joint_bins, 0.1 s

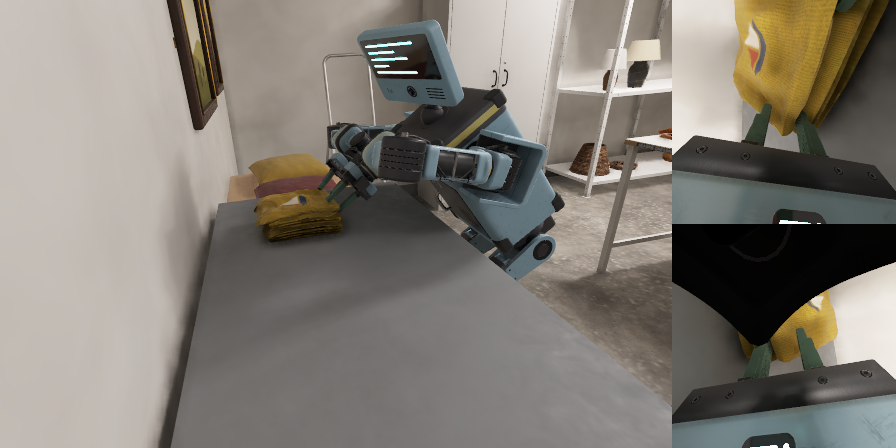R joints 124 37 -85 137 -141 77 2, 503 -42 82, 72 38 -57, 62 1 79, 35. L joints 143 24 -100 133 51 -101 21, 499 82 83, 79 9 -60, -60 0 -80, 35. Torso joints 250. Base. Camera 683 1120 483, -16 -90 -41, -98 20 -6

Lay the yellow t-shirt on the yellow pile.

128 128 128 130 128 129 129 80 128 128 128 130 128 127 129 82 128 128 128 128
